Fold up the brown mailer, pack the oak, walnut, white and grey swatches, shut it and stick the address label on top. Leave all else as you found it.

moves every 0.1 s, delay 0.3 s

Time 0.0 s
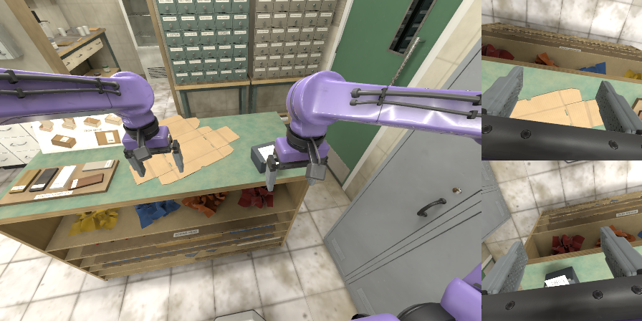C545 R529591319500600500401500484094e604533280 L444597335500600500401500484094e422514258 E491545

hold
B503500504
B512500515
B525501530
L498502503 B538502546
R496502506 L496503505 B549502558
B557503567
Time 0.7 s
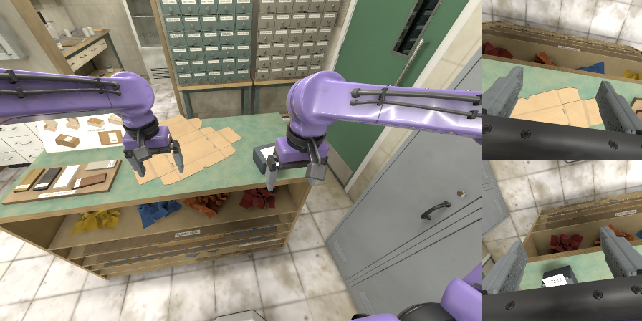C545 R528590319499600501401499484094e603533282 L443596335500600501401500484094e422514260 E491545

L497501501 B563504575
L498500499 B566505581
R498499499 B567505580
B565505576
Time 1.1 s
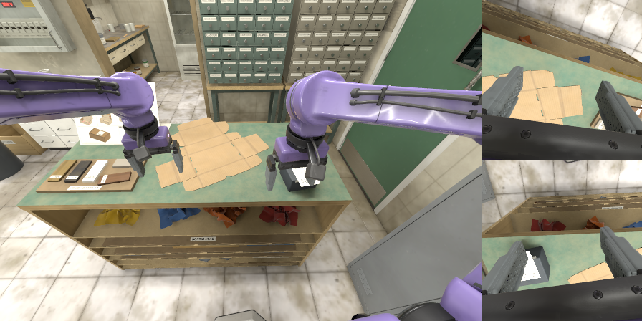C545 R528591319500600500401500484094e603533280 L443597334500600500401500484094e422514258 E491545

B559504569
B551503560
B541502548
B529501534
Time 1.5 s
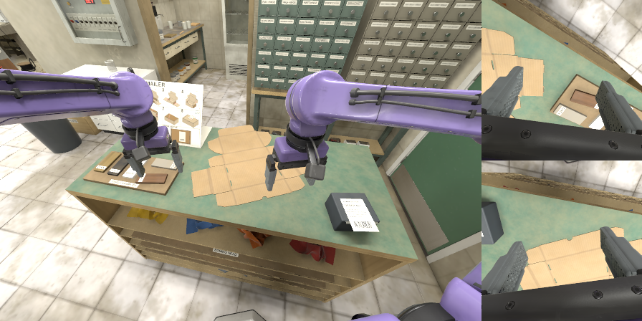C545 R528591318500600500401500484094e603533279 L443597334500600500401500484094e422514257 E491545

L502498497 B515501518
R503499496
L504498497
hold
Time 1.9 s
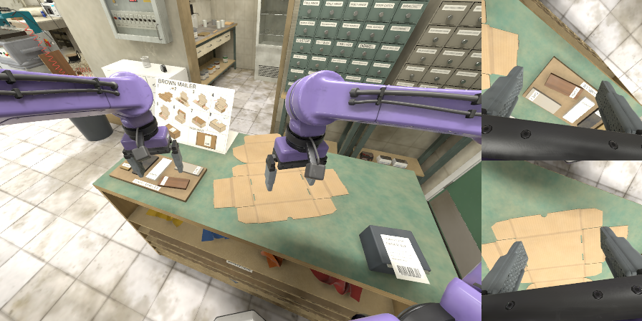C545 R529591318500600500401500484094e604533279 L443597334500600500401500484094e423514257 E491545

hold
hold
hold
hold
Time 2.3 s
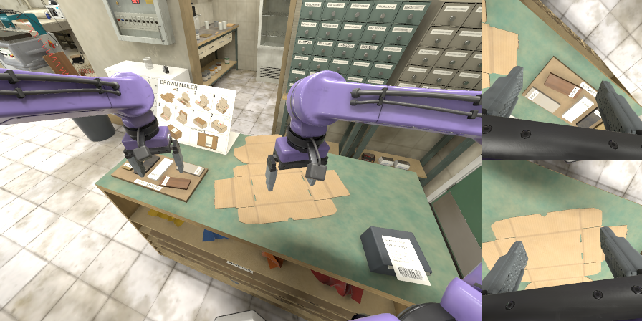C545 R529591319500600500401500484094e603533281 L444597335500600500401500484094e422514259 E491545

hold
hold
hold
hold
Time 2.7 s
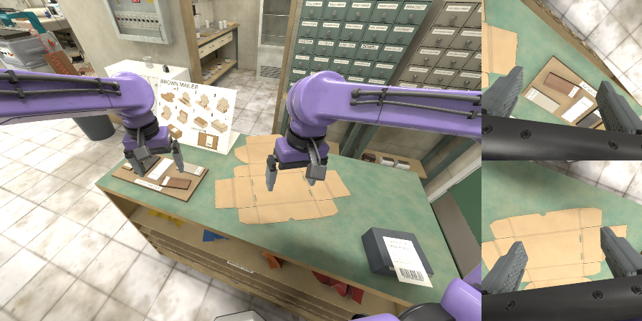C545 R529591319500600500401500484094e604533280 L444597335500600500401500484094e423514258 E491545

B500500499
B503500490
B508500474
R501500500 L501500501 B514499454
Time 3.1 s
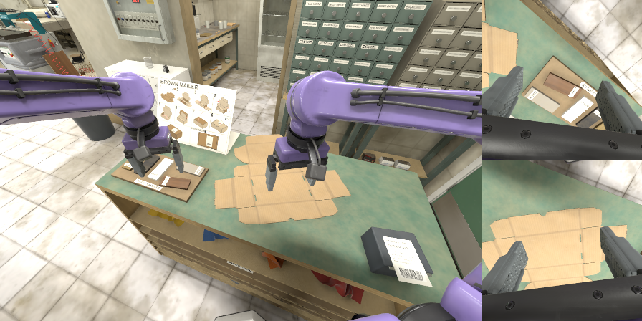C545 R529591319500600500401500484094e604533280 L444597334500600500401500484094e423514258 E491545

L502501503 B519499438
R503501503 L503501503 B522499428
L503500502 B523498424
B522498424
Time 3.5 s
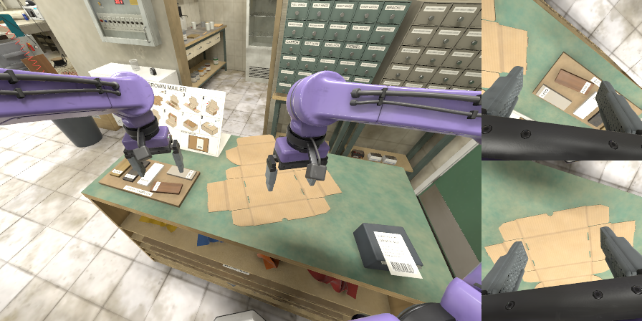C545 R529590319500600500401500484094e604533281 L444597335500600500401500484094e423514259 E491545

B521498431
B517499444
L499500499 B513499459
L498500499 B507499478
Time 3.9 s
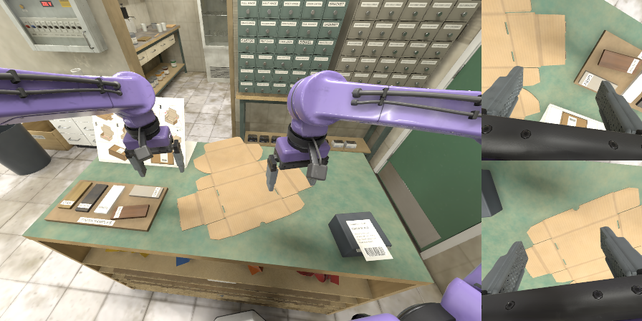C545 R529591319500600500401500484094e604533280 L444597335500600500401500484094e423514258 E491545

R498499498
L497499497
hold
hold
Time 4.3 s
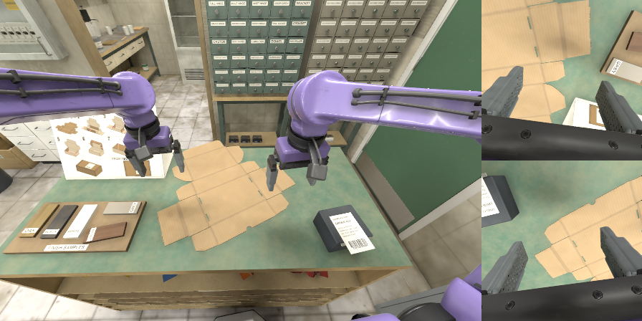C545 R529591318500600500401500484094e604533279 L444597334500600500401500484094e422514258 E491545

R500501501
hold
hold
hold
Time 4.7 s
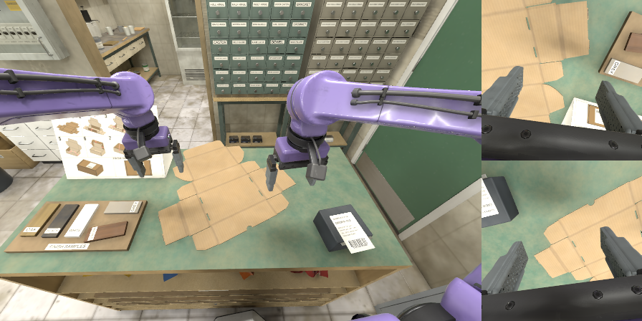C545 R529591319500600500401500484094e604533280 L444597334500600500401500484094e423514258 E491545

B500500500
R500502500 L500502500
R500507500e500507500 L500507500e500507500
R500515500e500515500 L500515500e500515500
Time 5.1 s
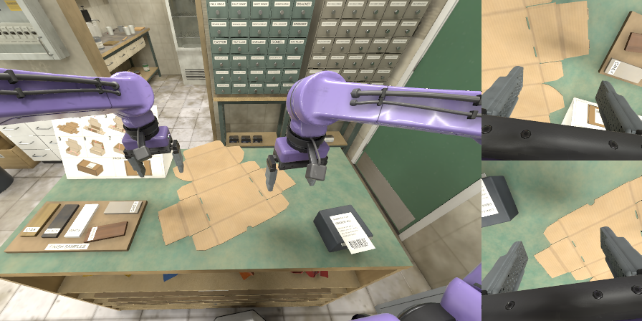C545 R529591319500600500401500484094e604533280 L444597334500600500401500484094e423514258 E491545

R500522500e500523500 L500523500e500523500
R500529500e500527500 L500529500e500527501
R500533500e501529501 L500533500e500529502
R500533500e500529501 L500533500e500529501
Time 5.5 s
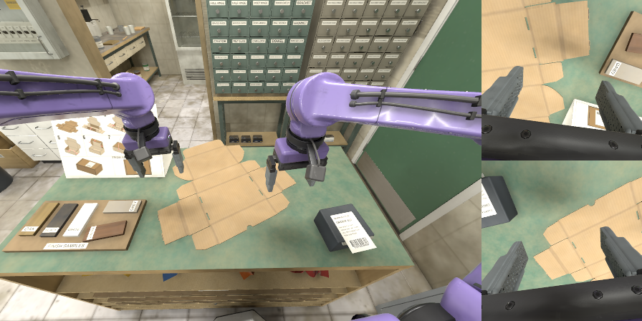C545 R529591319500600500401500484094e604533280 L444597334500600500401500484094e422514258 E491545

R500530500e500529501 L500530500e500528501
R500528500e500528500 L500528500e500527500
R500526500e500527500 L500526499e500527499
R500526500e500527499 L500526499e500527499
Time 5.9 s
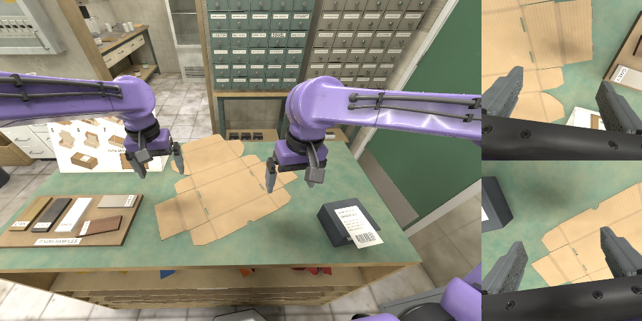C545 R529593319500600500401500484094e604533280 L444599334500600500401500484094e422515258 E491545

R500526500e500527499 L500526500e500528499
R500528500e500528500 L500528500e500528500
R500528500e500528500 L500528500e500528500
R500528500e500528500 L500528500e500528500
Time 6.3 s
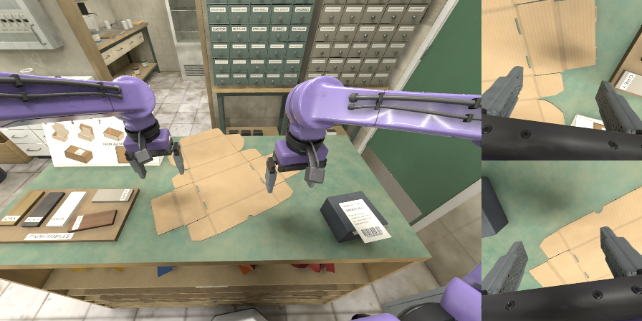C545 R529592319500600500401500484094e604533280 L444599334500600500401500484094e423514258 E491545

R500528500e500528500 L500528500e500528500
R500527500e500528500 L500527500e500528500
R500525500e500527500 L500525500e500527499
R500520500e500525499 L500520500e500526498
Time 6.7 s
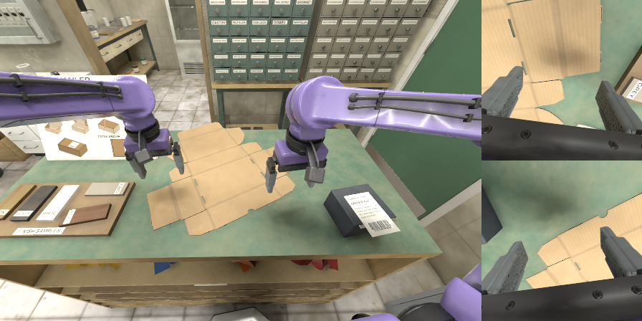C545 R529592319500600500401500484094e604533280 L444599334500600500401500484094e423515258 E491545

R500513500e500517499 L500512500e500518498
hold
hold
hold
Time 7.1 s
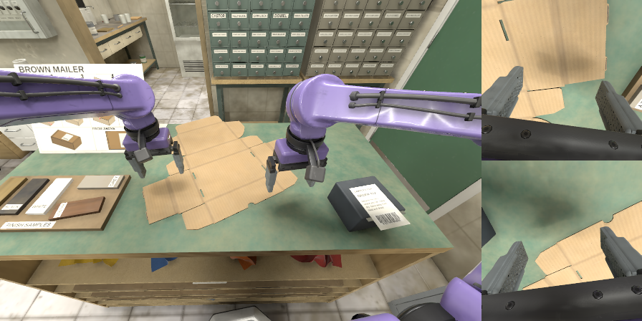C545 R529591319500600500401500484094e604533280 L444597334500600500401500484094e422514258 E491545

L500501500
L504502499500504500500
L512503498500512500500e494504504
L524504496500525499500e487508507
L537502494501538498500e480513511
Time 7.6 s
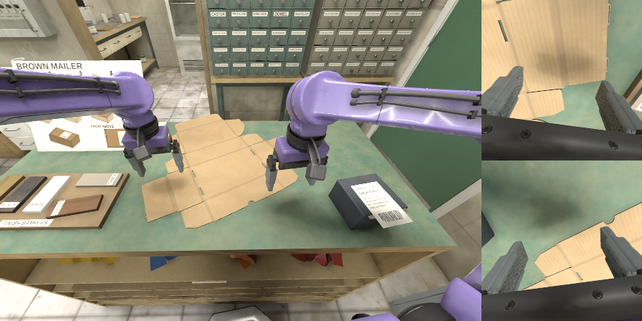C545 R529591319500600500401500484094e604533280 L444597334500600500401500484094e423514258 E491545

L545498494503548498500e475516513
L550490495507555497500e471519514
L549480498512557497500e468521513
L544471501516555497500e468523510
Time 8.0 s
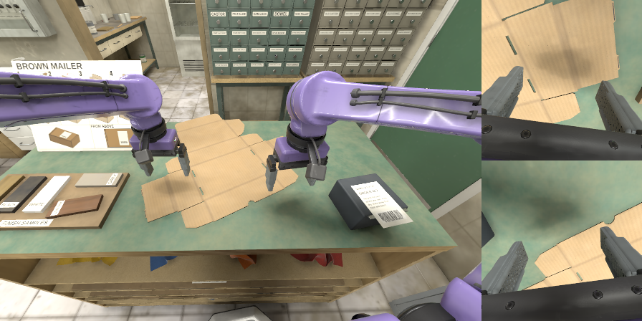C545 R529591319500600500401500484094e604533280 L452598333501600500401501513094e417517261 E491545

L536465504518548497500e470522508
L526464505518539498500e474520505
L517469505515528498500e480515503
L509479504510518499500e487510502
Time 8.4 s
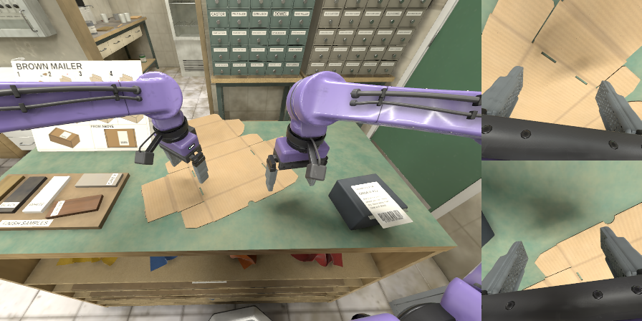C545 R529591319500600500401500484094e604533280 L467591333507599511428497569094e408524265 E491545

hold
L502497501
hold
hold
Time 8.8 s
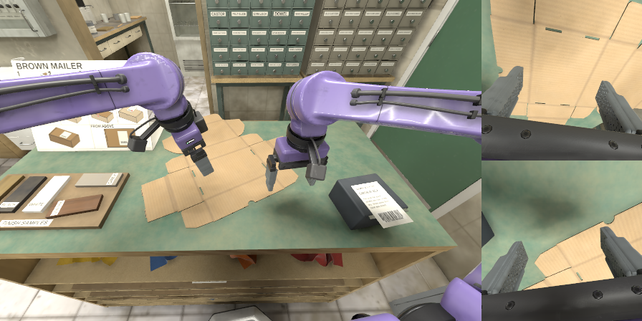C545 R529591319500600500401500484094e604533280 L473582334514596523453486587094e403528266 E491545

hold
R498498502501490500500
R496496506501479499495
R495494508502470499500
R494493510502467499500e496507512
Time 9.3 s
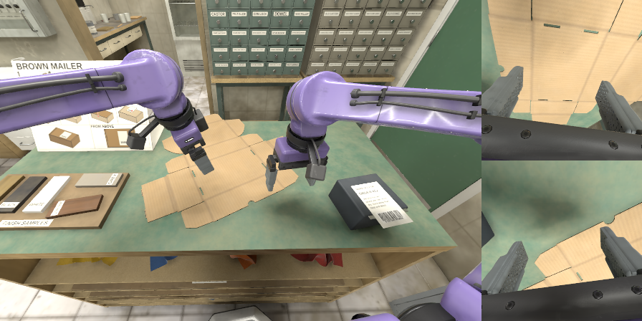C545 R529591319500600500401500484094e604533280 L473582334514596524454485588094e402528266 E491545

R494494509502466499500
R494494510502466499495
R494494510502467499500
R494493510502467499500
